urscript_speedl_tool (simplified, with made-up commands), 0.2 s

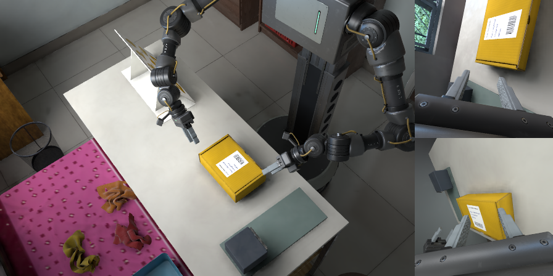R -157 1365 875, 40 72 -56, -43 69 58, 55. L 140 1354 712, -75 65 -12, 56 72 41, 55. Base. Camera 1522, -6 84 54, 100 7 0

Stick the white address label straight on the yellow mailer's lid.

right: speedl(in_tool([0.025, 0.064, -0.088, 0.00, 0.00, 0.00]), a=5)
right: rq_move(128)
left: speedl(in_tool([-0.071, -0.016, -0.055, 0.00, 0.00, 0.00]), a=5)
left: rq_move(127)
set_base([0.000, 0.000, 0.00])
